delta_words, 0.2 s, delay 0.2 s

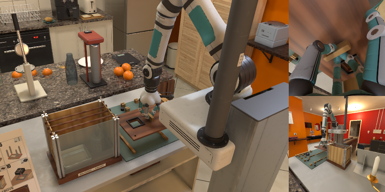R 59 776 1065, 0 100 0, -84 0 -54, 11, tips 0 -14 146, 89 -29 145, 6 11 145, -7 11 145, -90 -29 145. Base. Camera 935, 2 53 85, 100 -5 0

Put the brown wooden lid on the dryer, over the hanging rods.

R right 6 up 97 near 23 tipaway 0 close 1t500528478i501500500m493476484r506477485l500500500 B500500500
